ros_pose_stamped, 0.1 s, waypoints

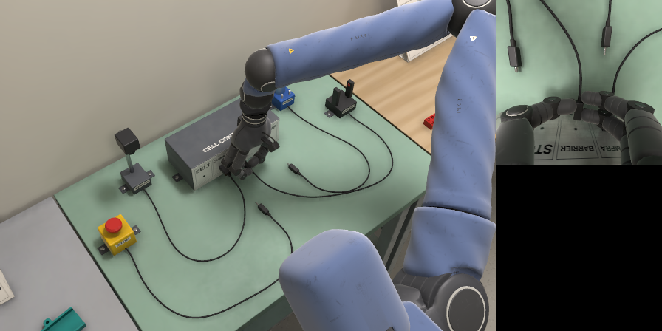R 663 -276 34, 0 11 -99, -6 99 11, 6, tips 0 -16 158, 15 12 159, -15 13 160. Base. Camera -29 246 1147, 49 -37 -79, -61 -79 -1
pose: {position: {x: 0.6625, y: -0.2759, z: 0.0340}, orientation: {x: -0.030, y: 0.998, z: 0.056, w: 0.001}}
gripper: {position: 0.0058}
thumb: {thumb_x: 0.0000, thumb_y: -0.0157, thumb_z: 0.1578}
index: {index_x: 0.0152, index_y: 0.0120, index_z: 0.1594}
middle: {middle_x: -0.0152, middle_y: 0.0133, middle_z: 0.1596}
base: {forward: 0.0000, left: 0.0000, turn_left: 0.000}

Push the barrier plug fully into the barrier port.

pose: {position: {x: 0.6686, y: -0.2770, z: 0.0334}, orientation: {x: -0.027, y: 0.998, z: 0.055, w: 0.001}}
gripper: {position: 0.0000}
thumb: {thumb_x: 0.0000, thumb_y: -0.0058, thumb_z: 0.1526}
index: {index_x: 0.0152, index_y: 0.0058, index_z: 0.1559}
middle: {middle_x: -0.0152, middle_y: 0.0045, middle_z: 0.1554}
base: {forward: -0.0001, left: 0.0007, turn_left: 0.000}
